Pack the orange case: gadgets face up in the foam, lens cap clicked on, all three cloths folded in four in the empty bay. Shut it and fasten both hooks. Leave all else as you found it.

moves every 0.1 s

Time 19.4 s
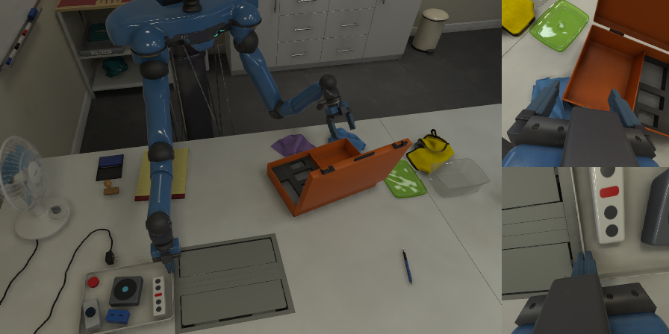C547 R428791395505598480403500477003e414736486 L603757540536577447418500443094e533770598

hold
hold
B500501501
hold
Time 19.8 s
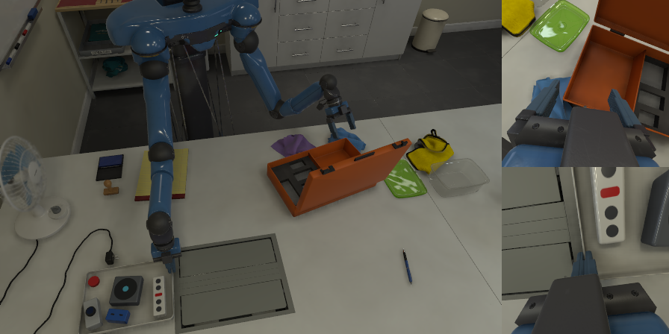C547 R428791395504598480403500477003e414736486 L604757540536577447418500443094e534770598

B501502500
hold
B501502500
B501502500
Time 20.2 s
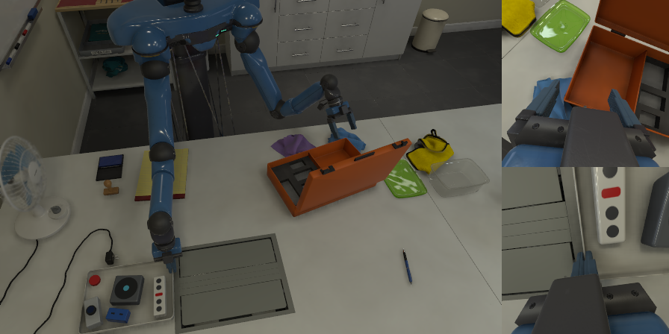C547 R429791395504598480403499477004e415736486 L604757540536577447418500443094e534770598

B501503500
B501503501
B501504501
B501504501
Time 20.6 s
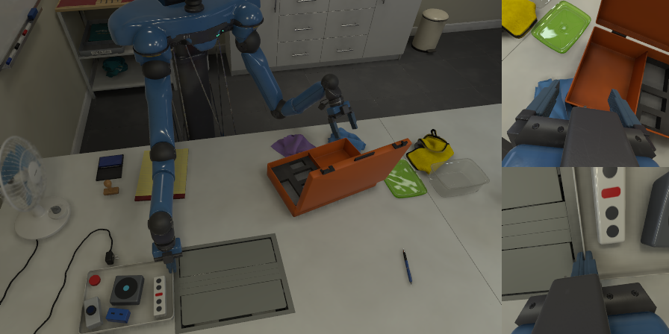C547 R429791395504598479403499477004e416736486 L606757540536577447418500443094e536770598

B501504501
B502504501
B502504501
B502505501
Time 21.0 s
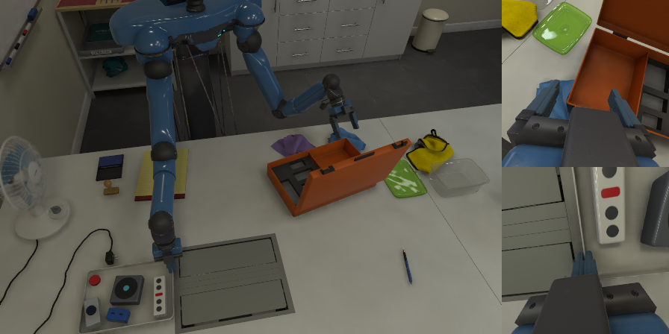C547 R429791395503598479403498478004e417735486 L607757540536577447418500443094e537770598

B502505501
B502505502
B502505502
B502505502
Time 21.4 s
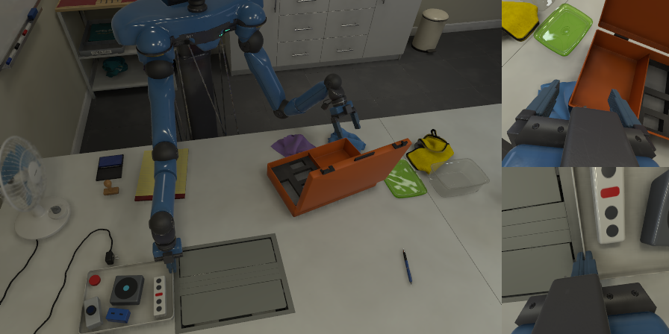C547 R429791395502598479402498478004e418735486 L609757540536577447417500444094e540770598

B502505503
B502505503
B502506504
B502506504
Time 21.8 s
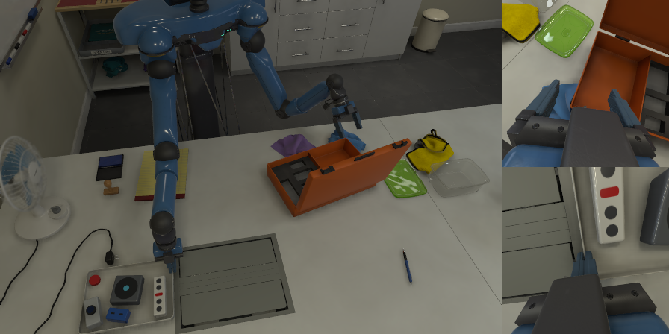C547 R429791395501598479402496479003e420735487 L611757539536577447417500444094e542770598

B502506504
B502505505
B502505506
R506498501500500500500 B500499500
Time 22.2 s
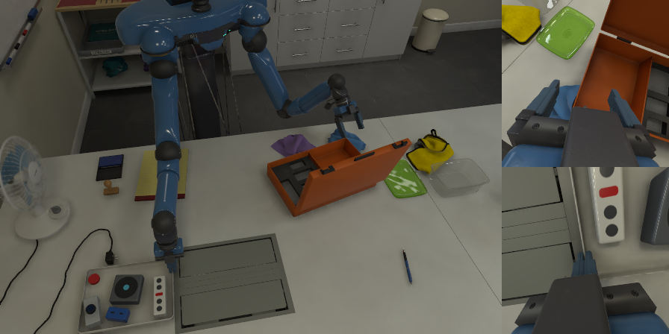C547 R429791395499598479402495481003e422735487 L612757539536577447417500444094e544770599

hold
hold
R506498501
hold
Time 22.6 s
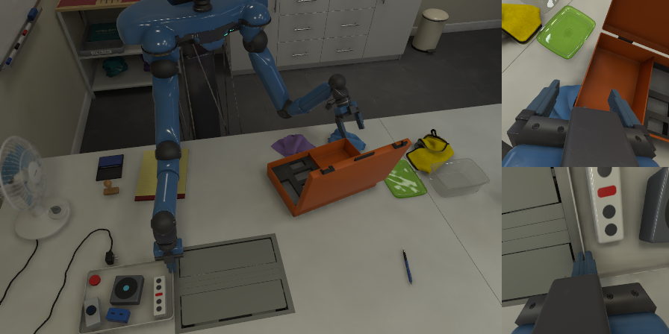C547 R429791395500598479402496482003e421735487 L613757540536577447417500444094e544770599

hold
hold
hold
hold
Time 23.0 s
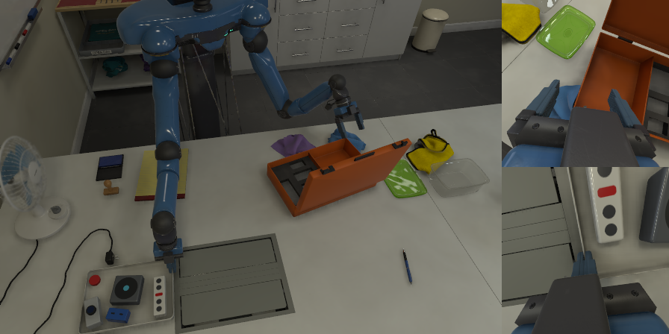C547 R429791395500598479402496482003e420735487 L613757539536577447417500444094e543770598

hold
R501499501500500500500
hold
hold
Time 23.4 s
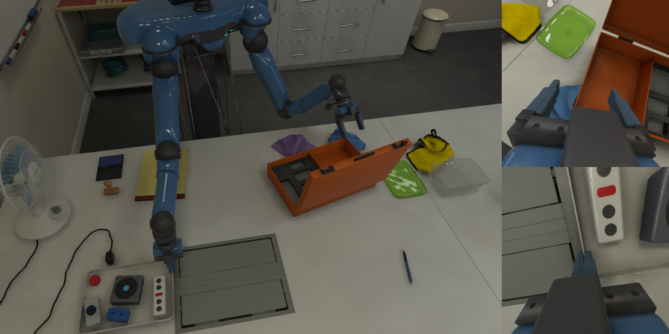C547 R429791395501598479402497483002e420735487 L613758540536577447417500444094e543770599

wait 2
R500499500
hold
R499498500
R498497500499499501500
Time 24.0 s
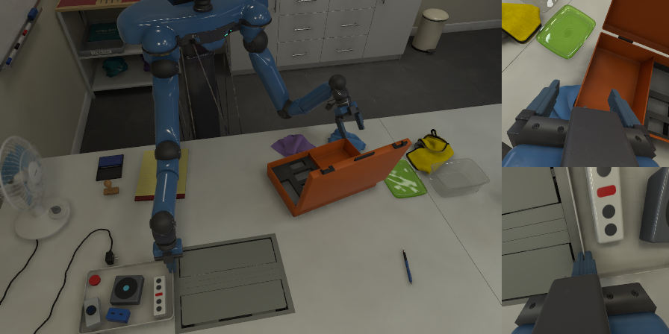C547 R429791395501598479402497483002e420735487 L613758540536577447417500444094e543770599

R499496500499499500500
R500495499498499498500
R500493499498499498500
R500493499497498498500
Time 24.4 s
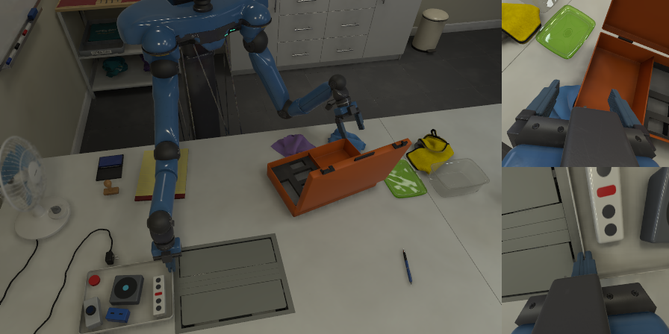C547 R429790395504598480402500482002e419735487 L613758539536577447417500444094e543770598

hold
hold
R501497499
R501497499496499500500
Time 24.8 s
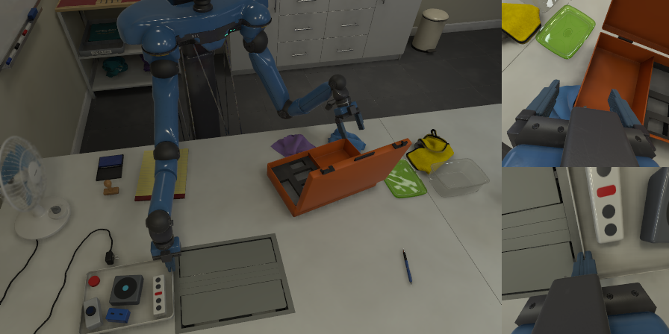C547 R429789395505598479402501481002e418735487 L613758539536577447417500444094e543770598

hold
R500498499
R500498499497500500500
hold
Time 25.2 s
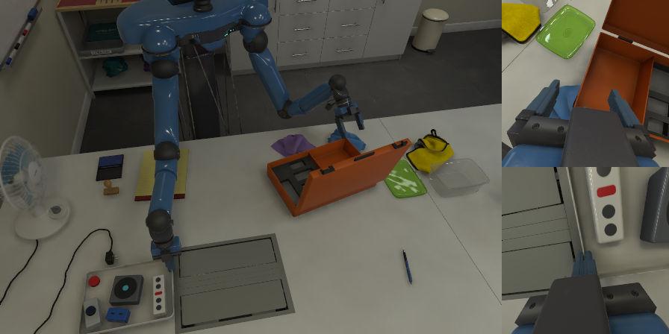C547 R429789395505597478402501481002e418736487 L613758539536577447417500444094e543770598

R502498499497499500500
R506498500
R509498501497498500500
R509498501497498500500
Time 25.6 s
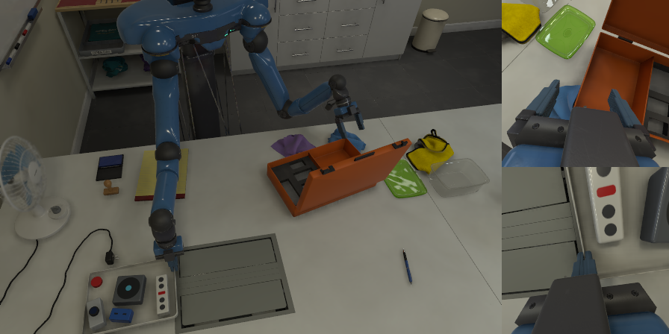C547 R431790395506597478402501479002e419737488 L613758539536577447417500444094e543770598

R507498500497498500500
hold
hold
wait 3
R500497499
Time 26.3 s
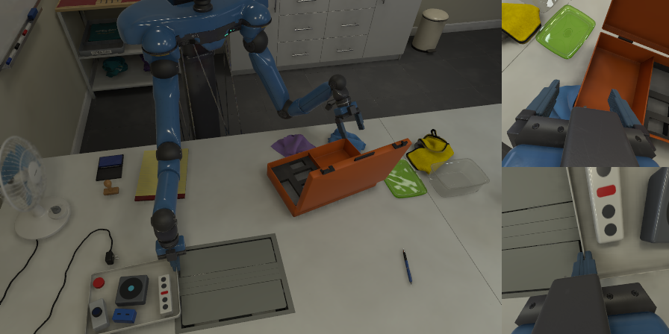C547 R433790396506597478402501478002e420737488 L613758539536577447417500444094e543770598

R500496498
hold
hold
hold
R504498500
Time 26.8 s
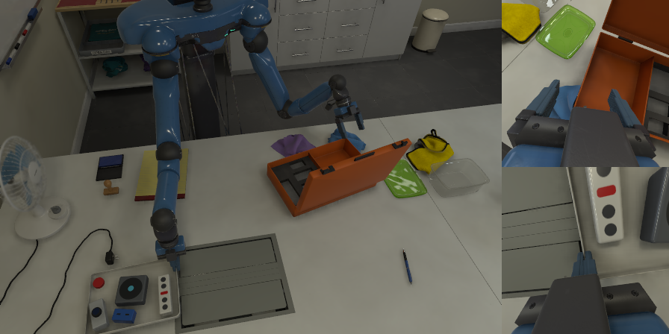C547 R433789395506597478402501478002e420737488 L613758539536577447417500444094e543770598

R510498501
R516499503
R520499504
R521498504
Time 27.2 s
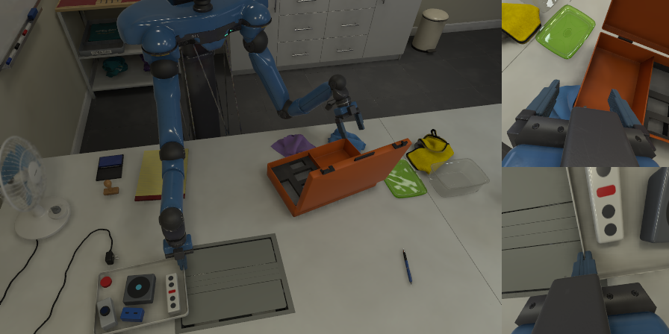C547 R440789397506597477403501478002e423738489 L613758539536577447417500444094e543770598

R521498503
R520499503
R521498504
R521498504
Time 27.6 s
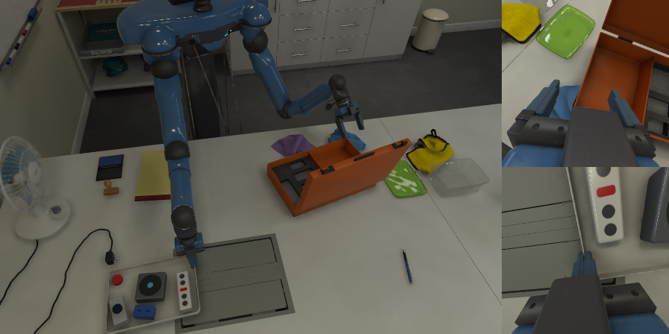C547 R449789399506597477403501478002e428738490 L613758539536577447417500444094e543770598

R521498503498499500500
R521498503
R521498503
R521499504
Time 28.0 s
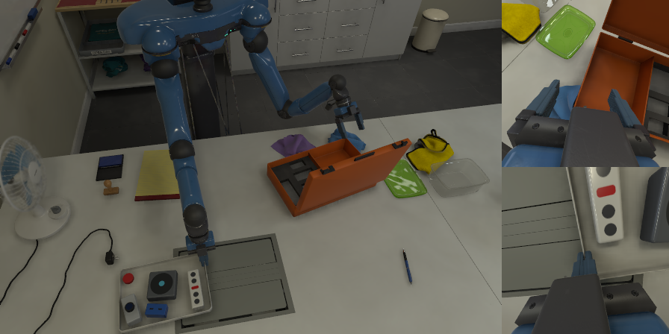C547 R459790400506597478403501477002e432737490 L613758539536577447417500444094e543770598

R520499504
R517499503
R512500501
R506500500
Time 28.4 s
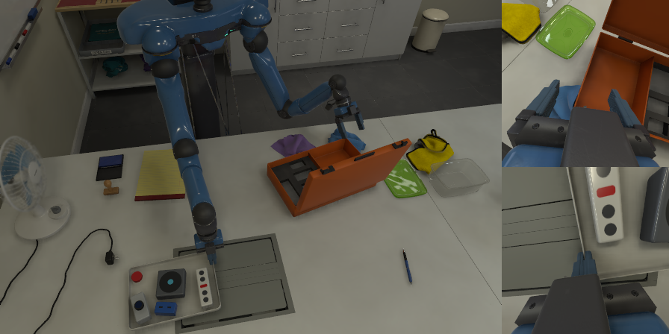C547 R465789402506597478403501477002e436736491 L613758539536577447417500444094e543770598

hold
hold
R499500505
R498500512
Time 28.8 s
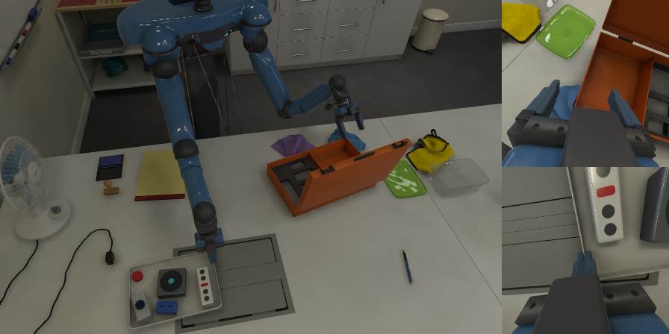C547 R465789404506597478403501476002e436737492 L613758539536577447417500444094e543770598

R497500520
R495500525
R494500528
R495500528498500501500
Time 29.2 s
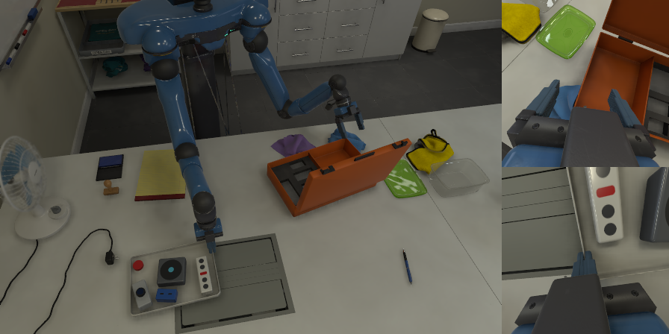C547 R463789413506597477403501476002e434750500 L613758539536577447417500444094e543770598

R495500528
R495500528
R495501528
R495501528
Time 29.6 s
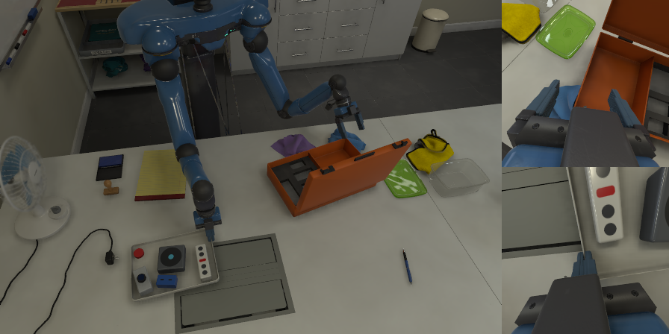C547 R461790426506597476403500476002e432760510 L613758539536577447417500444094e543770598

R495500528
R495500527
R495501527502501500500
R495501528
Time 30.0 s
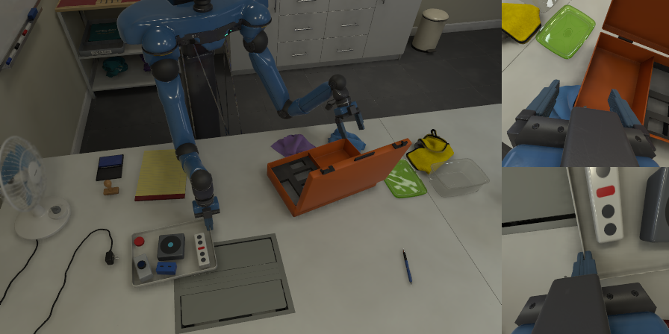C547 R459790439506597477403501476002e429767519 L613758539536577447417500444094e543770598

R495501529
R495501529502500501500
R495501528
R495501528
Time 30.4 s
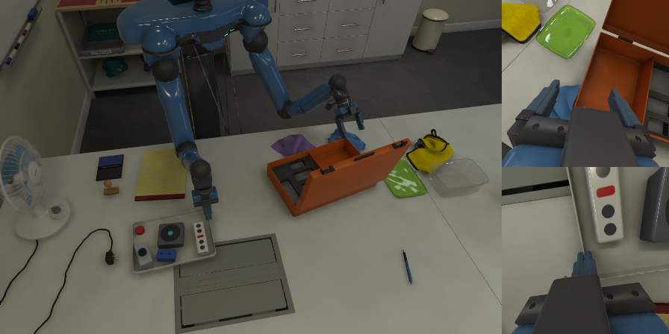C547 R456790452506597476403500476002e427772528 L613758539536577447417500444094e543770598

R495501528
R495502526
R497503516
hold
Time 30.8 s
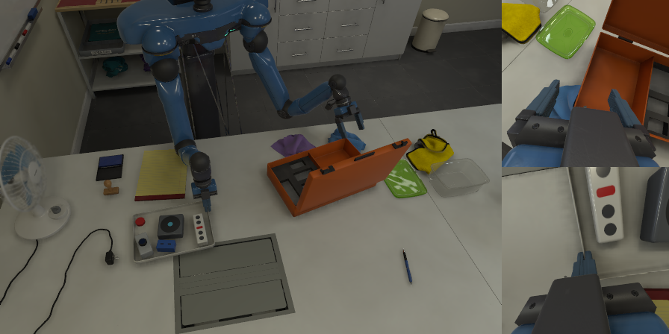C547 R455791460506597476403500476002e424776536 L613758540536577447417500444094e543770598

R500501501502501500500
hold
hold
hold
B501504500
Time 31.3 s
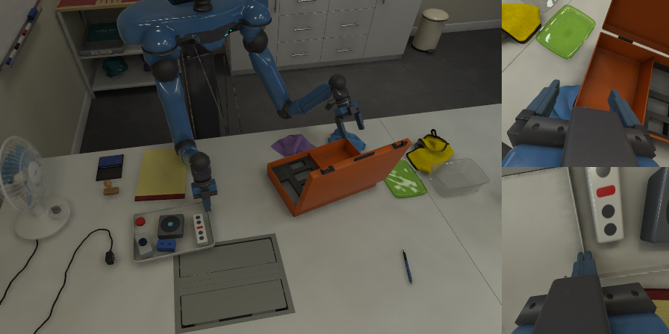C547 R455791460506597476403500476002e424776537 L613758540536577447417500444094e543770598

B506515500
B511529500
B516542501
B519549501
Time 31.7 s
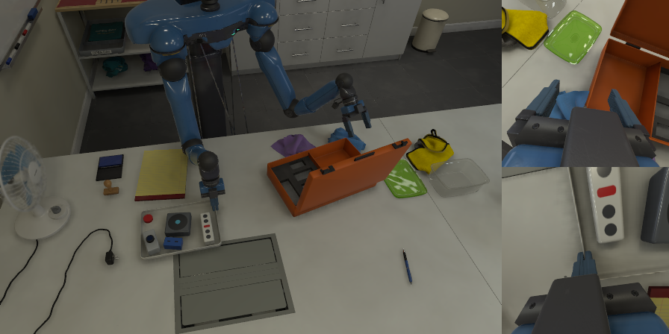C547 R466791462506597476402501478002e436776539 L624757541536577447417500444094e555770601

R504499501502498501500 B519549500
B517543500
B512532500
B507518500
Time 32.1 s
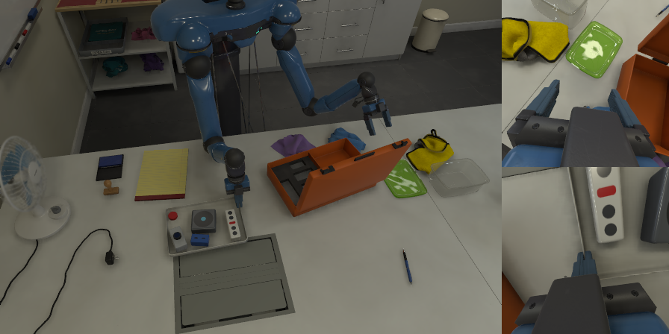C547 R488791466505597477403500477002e457776542 L647758545535577447417499444094e576770604

hold
hold
hold
hold
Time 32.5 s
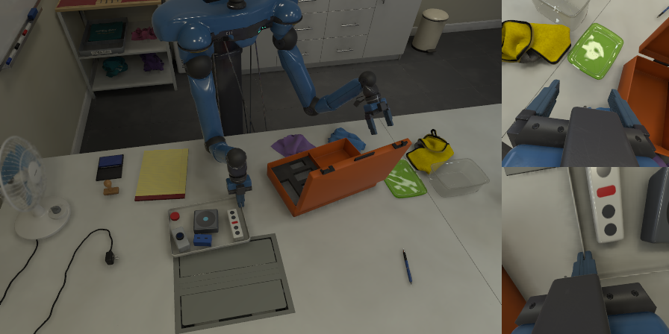C547 R488791466506597477403500476002e458776542 L646757545536577447417500444094e577770604

hold
hold
hold
hold
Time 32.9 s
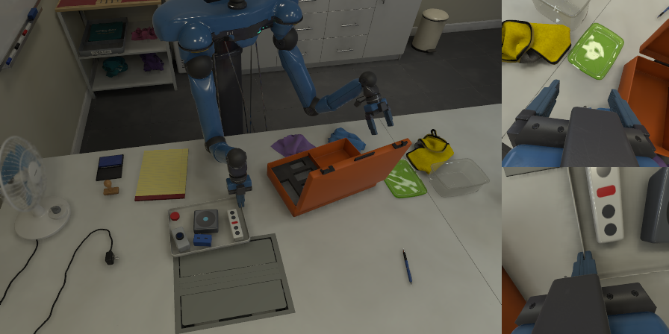C547 R489791466506597477403500477002e458776542 L647758545536577447417500444094e577770604

hold
hold
R500500500500500500522
hold
